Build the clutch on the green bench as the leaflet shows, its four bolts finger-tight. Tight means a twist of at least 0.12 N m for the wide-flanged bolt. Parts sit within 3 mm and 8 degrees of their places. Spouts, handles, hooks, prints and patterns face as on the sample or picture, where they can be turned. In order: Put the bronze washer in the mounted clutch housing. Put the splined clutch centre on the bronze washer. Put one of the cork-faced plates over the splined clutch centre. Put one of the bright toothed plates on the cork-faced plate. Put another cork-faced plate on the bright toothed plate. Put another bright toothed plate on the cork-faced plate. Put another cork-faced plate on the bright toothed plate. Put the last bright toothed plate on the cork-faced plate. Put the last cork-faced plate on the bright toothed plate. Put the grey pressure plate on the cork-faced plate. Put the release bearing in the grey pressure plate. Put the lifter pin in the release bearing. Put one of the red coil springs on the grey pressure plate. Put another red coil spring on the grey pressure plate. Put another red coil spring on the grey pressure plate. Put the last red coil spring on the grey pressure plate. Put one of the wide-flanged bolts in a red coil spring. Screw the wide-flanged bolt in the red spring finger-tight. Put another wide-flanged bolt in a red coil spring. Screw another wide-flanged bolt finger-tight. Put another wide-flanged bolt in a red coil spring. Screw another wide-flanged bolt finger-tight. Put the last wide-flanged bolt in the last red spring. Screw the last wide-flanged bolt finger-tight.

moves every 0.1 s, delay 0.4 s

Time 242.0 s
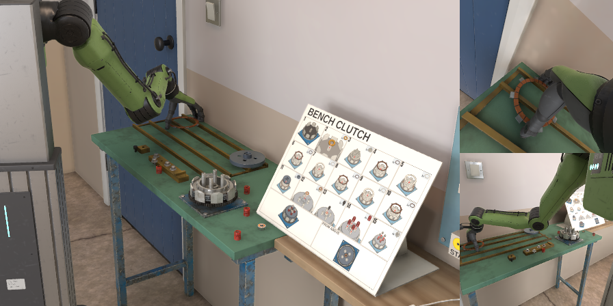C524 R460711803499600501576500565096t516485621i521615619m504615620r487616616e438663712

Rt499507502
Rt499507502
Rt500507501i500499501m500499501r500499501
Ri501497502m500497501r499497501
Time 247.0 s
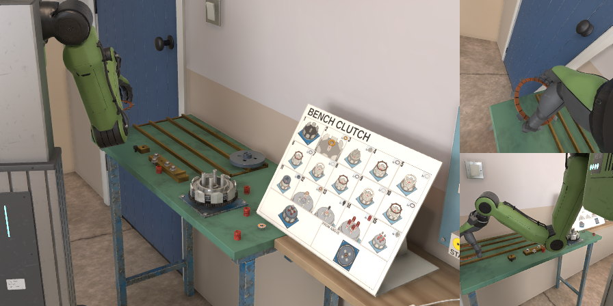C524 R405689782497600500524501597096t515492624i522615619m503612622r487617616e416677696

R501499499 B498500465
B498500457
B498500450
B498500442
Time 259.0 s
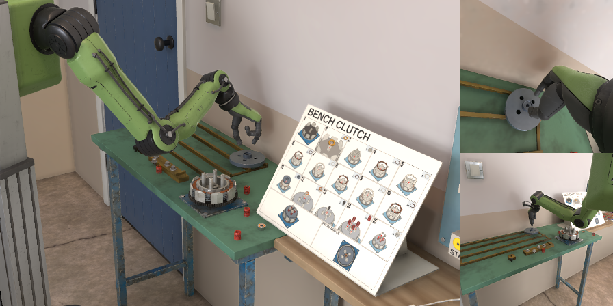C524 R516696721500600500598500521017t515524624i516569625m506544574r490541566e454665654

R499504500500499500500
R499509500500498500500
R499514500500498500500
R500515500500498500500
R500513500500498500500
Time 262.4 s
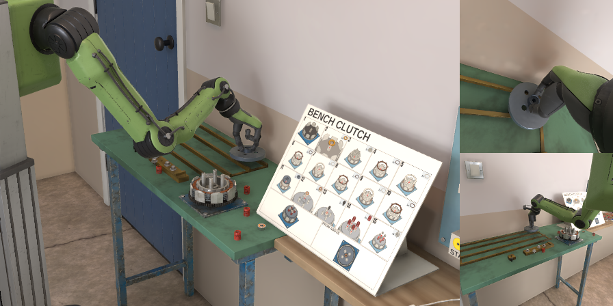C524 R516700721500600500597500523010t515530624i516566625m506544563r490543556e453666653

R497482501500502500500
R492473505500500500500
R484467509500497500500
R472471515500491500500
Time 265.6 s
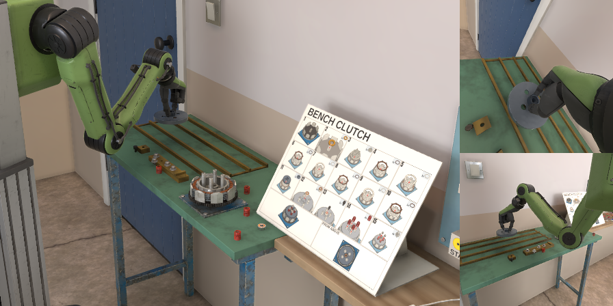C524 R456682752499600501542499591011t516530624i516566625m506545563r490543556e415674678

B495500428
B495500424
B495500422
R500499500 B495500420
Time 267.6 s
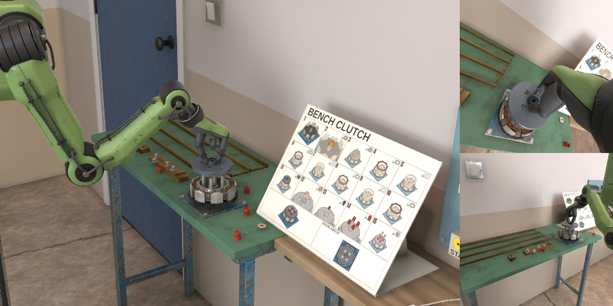C524 R490682658500600501592499539011t516530624i516566625m506545563r490543556e410674631

R500504498
R501504497
R501505498499500500500
R500505499
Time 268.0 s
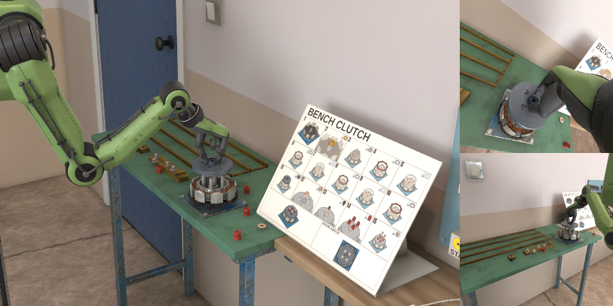C524 R490682658500600501592499539011t516530624i516566625m506545563r490543556e410674631

R500505499
R500505498
R500506498499500501500
R500506499
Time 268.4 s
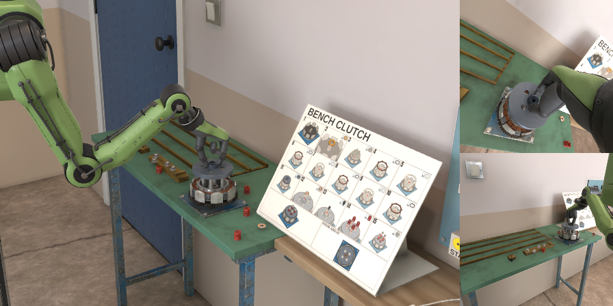C524 R491685657500600500592500539011t516530624i516566625m506545563r490543556e410674630

R500505500
R500505500
R500505500
R500505500
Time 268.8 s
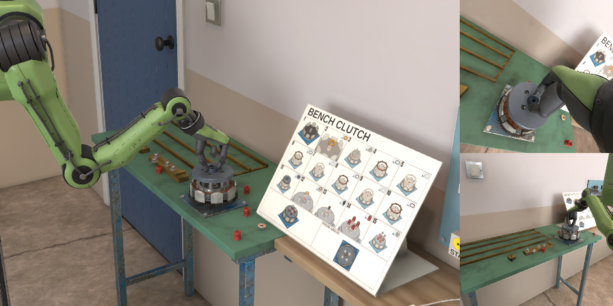C524 R491687656500600499592501539011t516530624i516566625m506545563r490543556e409675629

R500505501
R500505501
R500505501
R499505500
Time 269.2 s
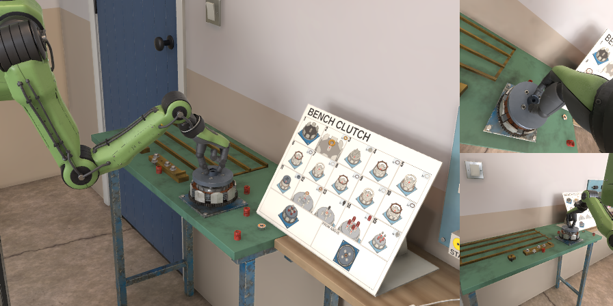C524 R491690656500600499592501539011t517530624i516566625m506545563r490543556e408675629

R499504500
R500502500
hold
hold
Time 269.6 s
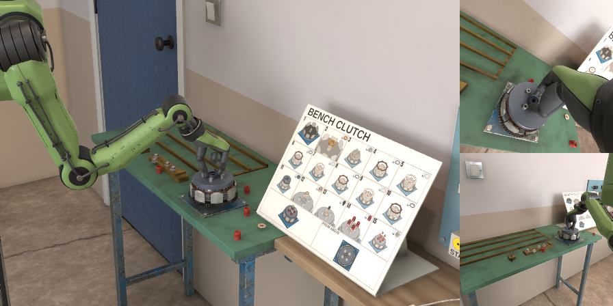C524 R491692657500600499592501539011t517530624i516566625m506545563r490543556e407676629

Rt501522492i502478492
Rt501511497i501489497
Rt500499500i501500500
Rt500498500i501502500
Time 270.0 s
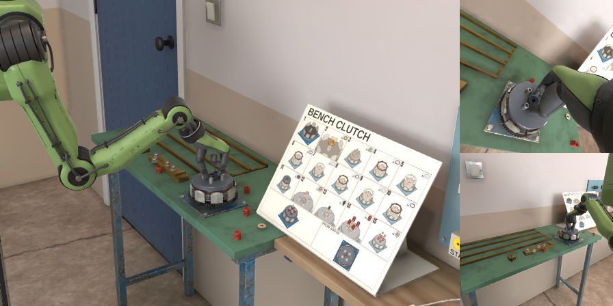C524 R491693657500600499592501539011t517530624i516566625m506545563r490543556e406676629

Rt500498500i500503500
Rt500497500i500503500
Rt500495500m500499502r500499502
Ri500501500m500498506r500499505
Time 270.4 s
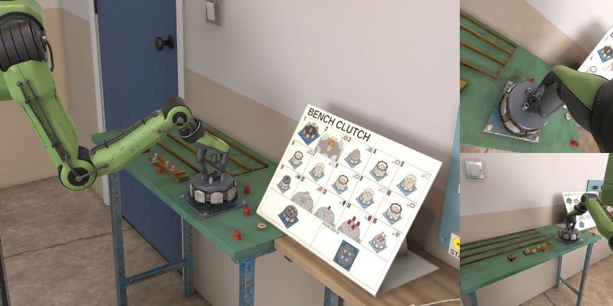C524 R491693657500600499592501539014t516528624i516567625m506545563r490543556e406676629

Rt499497500i499501500m500498507r500498507
Rm500499507r500498506
Rm500500505r500499505
Rm500500502
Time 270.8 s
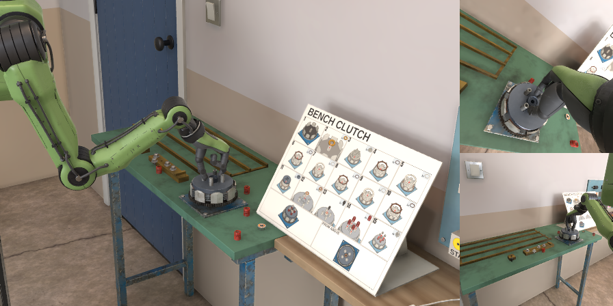C524 R491693657500600499592501539019t516524624i516570625m506545564r490542557e406676629

Rm500501502
Rr500500501
R500498500
R500494500m500500501
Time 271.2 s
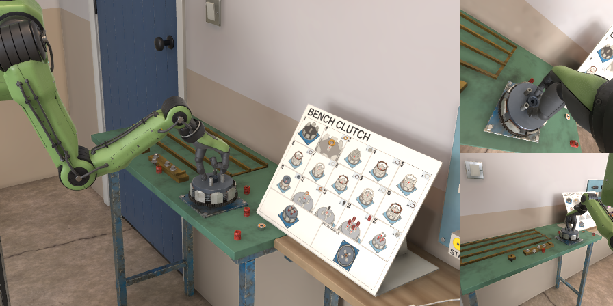C524 R491693657500600499592501539020t515522624i515571625m506543573r490540564e406676629

R499488500501500498500
R499482500502501497500
R499482500
R499485501501500499500
R500492501501500499500
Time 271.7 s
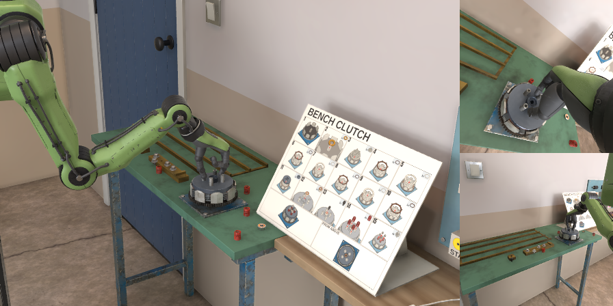C524 R491691657500600499592500539020t515522624i515571625m506544574r490540566e407676629

R500497500
hold
hold
hold
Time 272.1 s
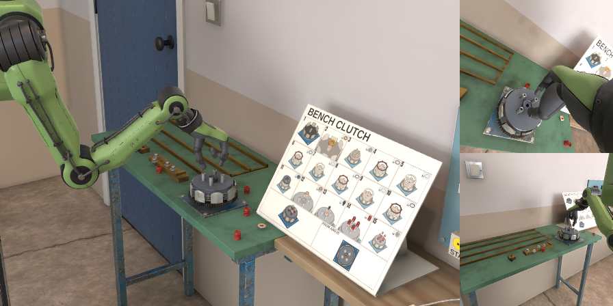C524 R490685657503600501592497538020t515522624i515571625m506543574r490540566e408675629

Rt500498501i500503501
Rt499491502i499512502
Rt499479502i499523501
Rt500472499i500527498
Rt501476496i501521496
Rt501486497
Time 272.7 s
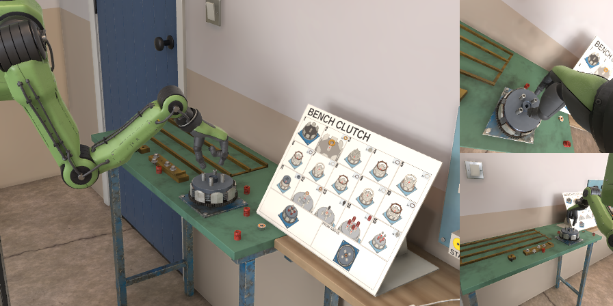C524 R490684657503600502592496538023t515521625i515574626m506544574r490540566e408675630

hold
hold
hold
R503500496500502500500t500505501i500496501
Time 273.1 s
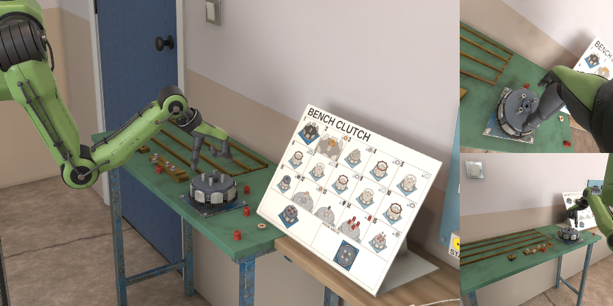C524 R490684657503600502592496538067t515491624i515603624m506544574r490540566e408675629

R508499491500504500500t500515502i500484501
R515499483500508500500t500516499i500482496
R521500476500512500500t500513495i500485491
R527500468500515500500t500510489i501487484
R532500463500517500500t500511485i501489488
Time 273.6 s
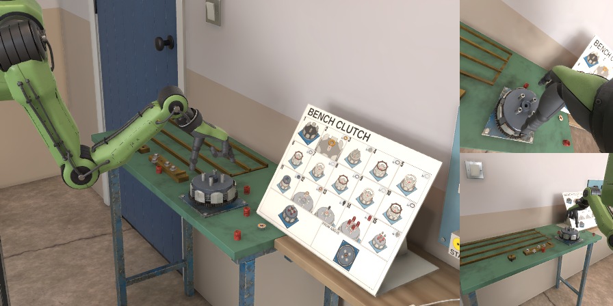C524 R491684656503600502593496536067t516491624i515603624m506544574r490540566e408675629

R534500460500517500500t501511487i501490493
R534501459500516500500t501512492i501493498
R534504459499516499500t500506497i500496498m500500499r500500499
R532511462500514499500i500498500m499500500r500500501
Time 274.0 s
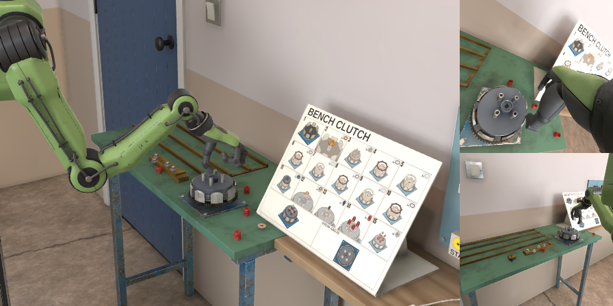C524 R501684645503600501598497519036t516510617i516579611m506544574r490540566e415674621

R526524468500510500500t500501500m499500500
R519536476500506500500m500500501r500500501
R511540486t500501500i500497500m501500500
R504537493t501510497i502489496m501500498r500500497
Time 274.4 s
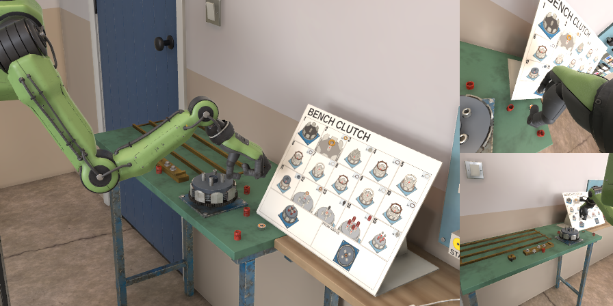C524 R515686628503600500600497495020t516522606i517570607m506544574r490540565e425669610

R500527498500498499500t500501500i500499500m500500499r500500499
R499517500t500499501i499504501m500500501
R500507500i499506502r500500501
Rm500500501
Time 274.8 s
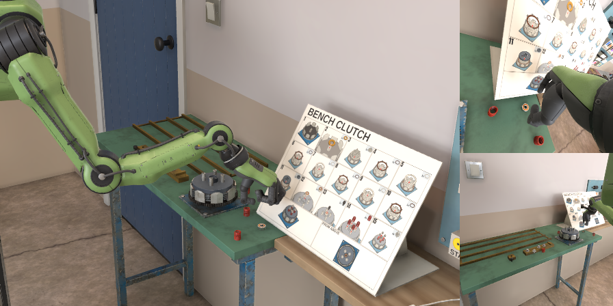C524 R523700620503600500599497487017t517524606i517568607m506544574r490540566e427667605

hold
hold
R500504500
R500509500
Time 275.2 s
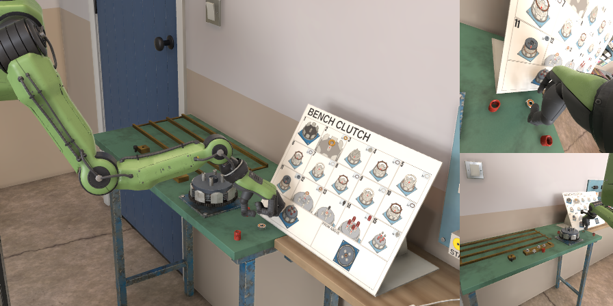C524 R523706620504600500599496489017t517525607i517569608m506543575r490540566e425668605

R500513500
R500514499500499500500
R500512499
R500509500
R500505500
hold
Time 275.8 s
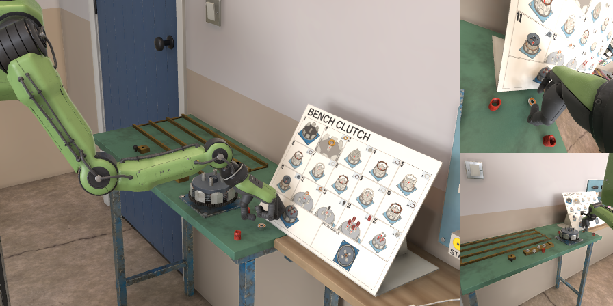C524 R523709620504600500599496489017t517524607i517569608m506543575r490540566e425669605

hold
hold
Rt501508500i501492500
Rt500504500i500499500
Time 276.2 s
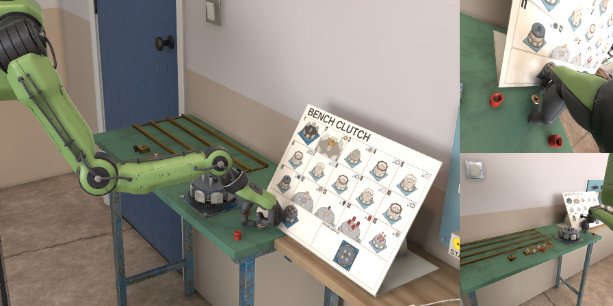C524 R523713619504600500599496490017t517524607i517569608m506543575r490540566e425669606

Rt500504499i500497499m500500498r500500499
Rt500501500i500495500m499500500r500500501
Ri501495500m500500501r500500501
Rt501502500i501495500m500500501
Rt500503500
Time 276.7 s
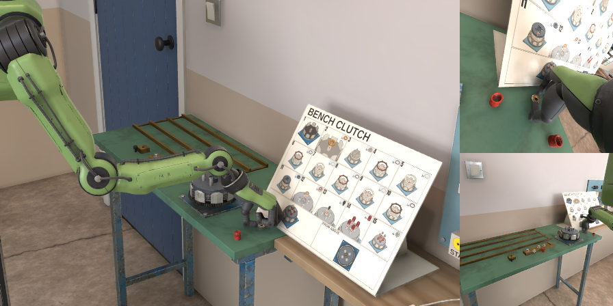C524 R523713619504600500599496490011t517529607i517566608m506543574r490540566e425669606

Rt500500499i500499499
Rt500502498i500497498m500500498r500500498
Rt501504497i501494497m500500497r500500497
Rt501505498m500500497r500500497
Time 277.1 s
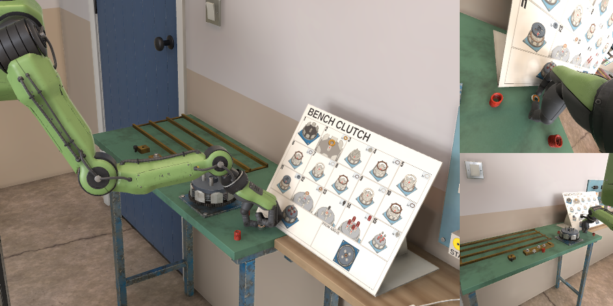C524 R523713619504600500599496490007t518530607i518562608m506543574r490540566e425669606

Rt500506498i501493497m500500497r500500497
Rm500500497r500500497
Rm500500497r500500497
Rt500506497m500500497r500501497
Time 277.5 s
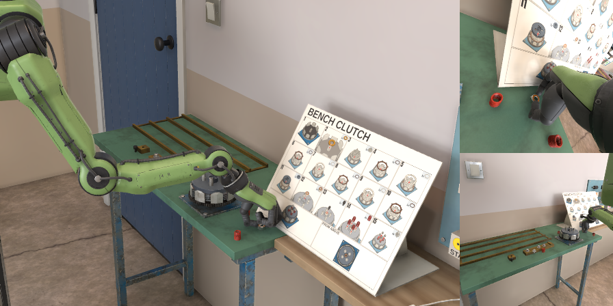C524 R523713619504600500599496490007t518531606i518562608m506543572r490540564e425669606

hold
Rm500500497r500501497
R500501500
Rm500500497r500501498
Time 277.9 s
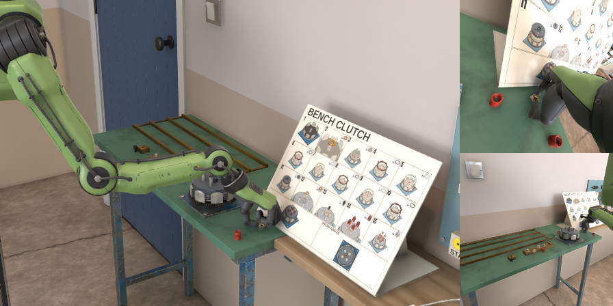C524 R523713619504600500599496490007t518531607i518561608m506543568r490540560e425669606

hold
hold
R500500500m500501499r500501499
R500498500
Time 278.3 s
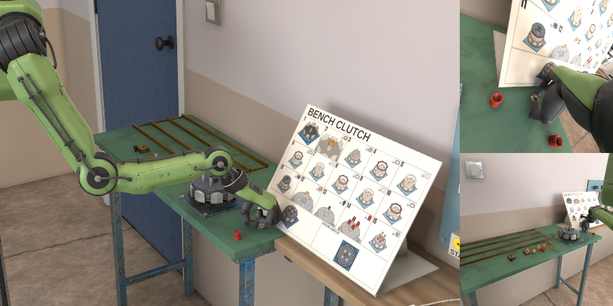C524 R523713619504600500599496490007t518531607i518562608m506544565r490541557e425669606

R500495500
R500493500
R500492500
R500493500
R500495500
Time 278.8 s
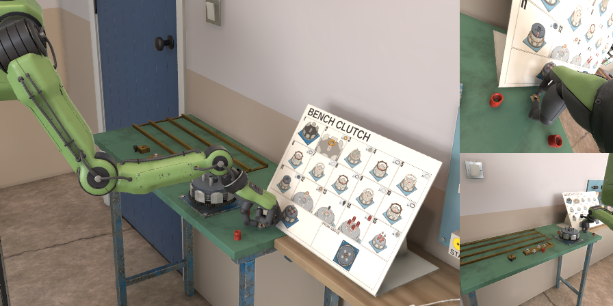C524 R523713619504600500599496489007t518531607i518562608m506544563r490543556e425669606

hold
hold
R500500500500500501500
hold
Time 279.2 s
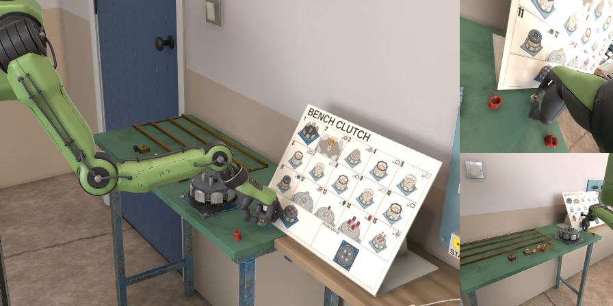C524 R523710619504600500599496489007t518531607i518562608m506544563r490543556e425669605

R500500500500500500500
hold
R500497500
R500493500
R500489500500501500500
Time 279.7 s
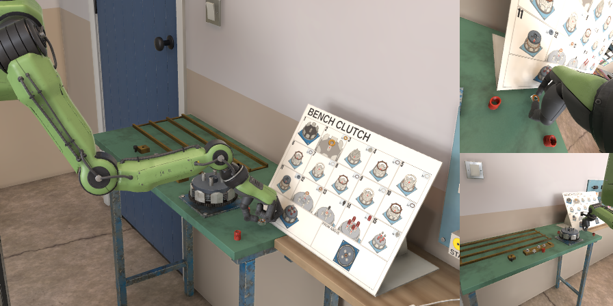C524 R523710619503600499599497489007t518531607i518562608m506544563r490543556e425669605

R500484501
R498475502500501500500
R495467506
R488465515500498500500
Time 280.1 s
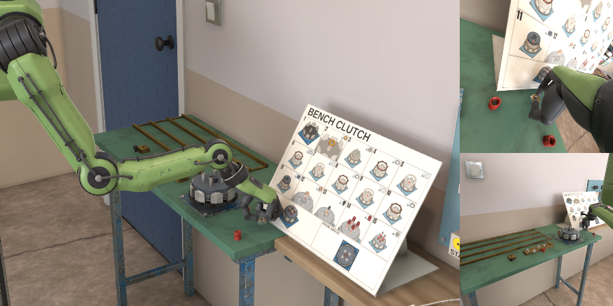C524 R523709619504600499599496489007t518531607i518562608m506544563r490543556e425669605

R480469525500494500500
R473478532500490500500
R469487536500487500500
R468495538500486500500
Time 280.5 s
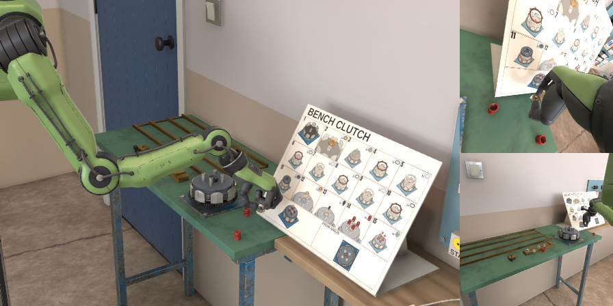C524 R522699620504600500599496488007t518531607i518562608m506544563r490543556e426668605

R468499539501485501500
R468500539501484501500
R469501538500484500500
R472504534501486500500t499505497i502492496m500501500
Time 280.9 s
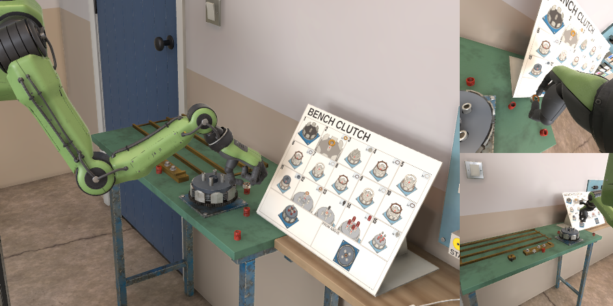C524 R511689632504600500600496501007t518531607i518562608m506544563r490543556e421671611

R478506527501489500500
R486508517500493501500
R493509509500496501500
R498506504
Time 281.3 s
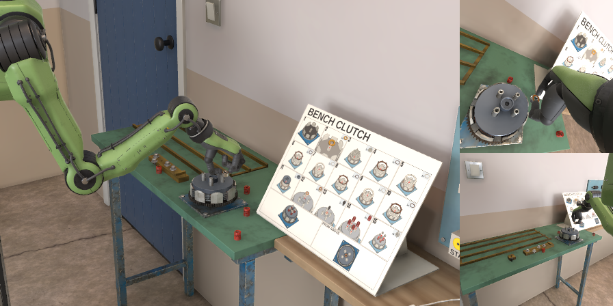C524 R498689648504600501597496523007t518531607i518562608m506544563r490543556e411675621

hold
hold
hold
hold
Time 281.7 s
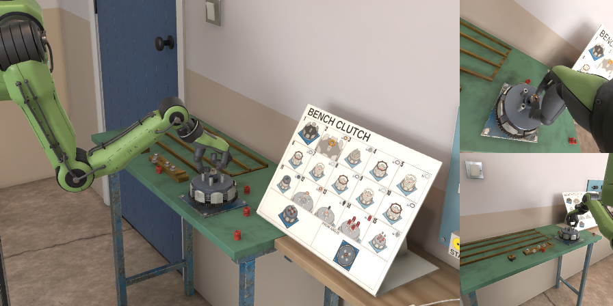C524 R491692656503600502594496535008t517531607i519562608m506545563r490543556e405676627

hold
R500502500
R500505500
R500506500500500499500
R501506500
R500506500
R500504500
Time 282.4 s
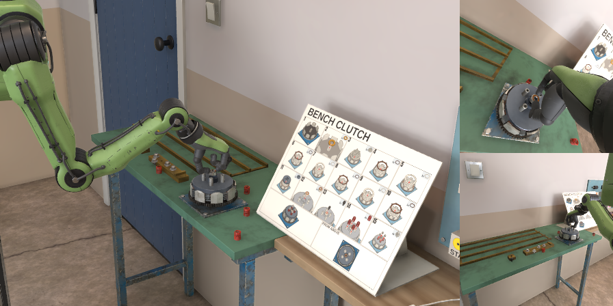C524 R491692656503600502594496535008t517531607i519562608m506545563r490543556e405676627

hold
hold
R500503499500501501500
R500503498
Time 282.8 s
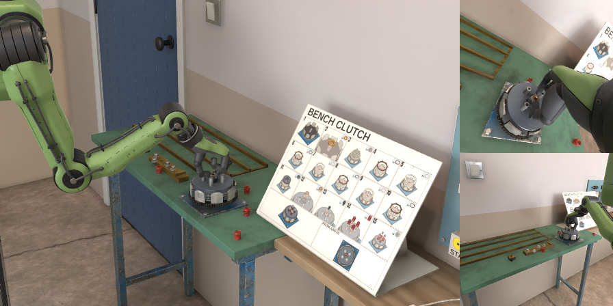C524 R492695656504600502594495535008t517531607i519562608m506545563r490543556e403677627

hold
hold
R500501499
hold
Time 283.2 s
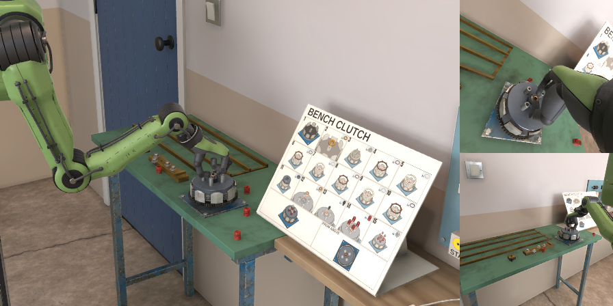C524 R492695656504600503594495534008t517531606i519562608m506545563r490543556e403677627

Rt500504498i501494497
Rt500501499i500498499
Rt500499500i500501500
Rt500497500i500502500
Rt500496500i500504500
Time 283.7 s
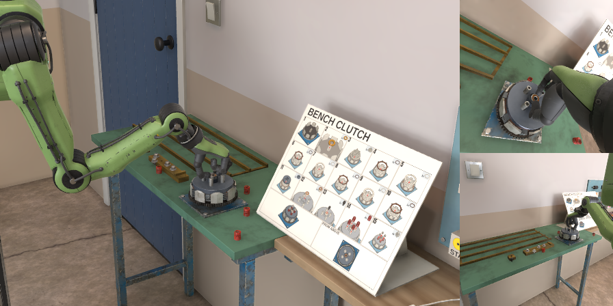C524 R492695656504600502594496534008t517531606i519562608m506545563r490543556e403677627

Rt499495500i499505500
Ri498507500m500499505r500498504
Ri498507501m500498507r500499505
Ri498506501m500498507r500499505
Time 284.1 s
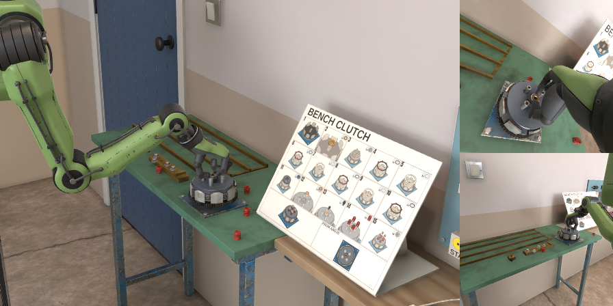C524 R492696655504600502594496534009t517530606i519562608m506545563r490543556e403677627

Rm500500506r500499506
Ri498504501m500500504
R501499500m500500503r500499504
R501496499i498503502
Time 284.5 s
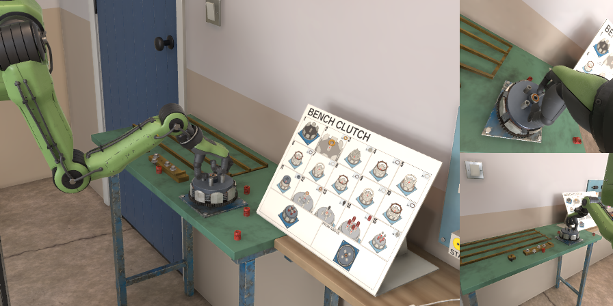C524 R491695656504600502594496534016t517525606i518567607m506544567r490541559e403677627

R501495500
R501495500i499500501
R500496500
Ri500498499
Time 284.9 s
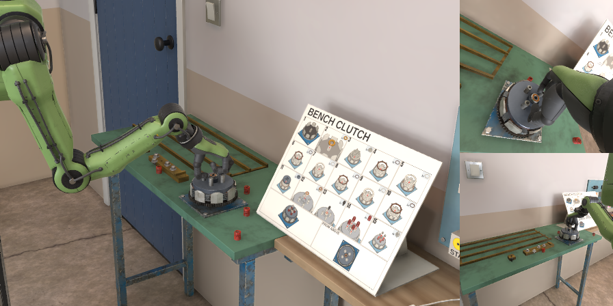C524 R491695656504600502594496534017t517525606i517570607m506543573r490540565e403677627

Ri500497499
R500500501
hold
hold
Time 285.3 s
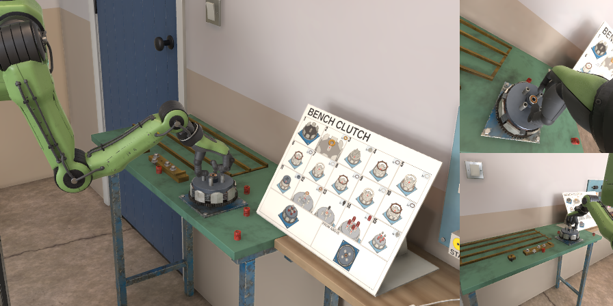C524 R492694656504600503594496534018t517525606i516571609m506543574r490540566e404677627

hold
R500499501
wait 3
R500496500t500501500i500498499
R499492500500499500500t501507498i501492497m500500498r500500498
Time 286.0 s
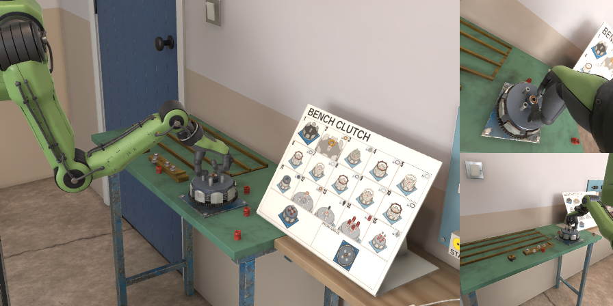C524 R491693656503600503594496534016t517525606i517569608m506543574r490540566e404677627

R494489499499498500500t500501499i500498499m500501500r500501500
R489488498499498500500t501507498i501493498m500500498r500500498
R488492497t500499501i499502501m500500501r500500501
R490497497499499500500t500502500i500498500r500499500
Rt500497502i499503502m500500502r500500501
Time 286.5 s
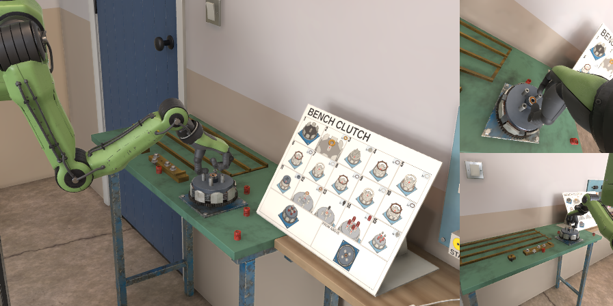C524 R491692656504600503594496534013t517527606i517566607m506543574r490540566e405676627

Rt500498501r500500501
R500500501
Ri500501500
hold
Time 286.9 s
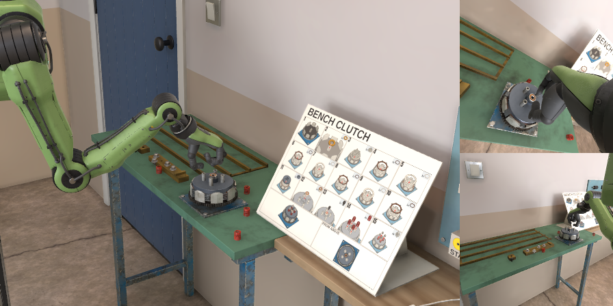C524 R487688655504600501593496537009t517530606i518564607m506543573r490540565e403677627

B499500505
B498500514
B497500527
R500500501500500500500 B496500538
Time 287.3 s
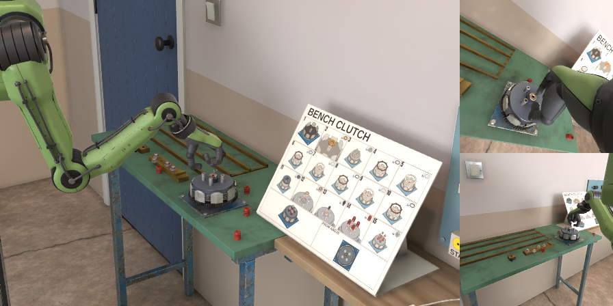C524 R487688655503600501593496537011t517528607i517565608m506543574r490540566e402677627

R500500501 B494500548
B493500556
B493500564
R499500501 B492499570
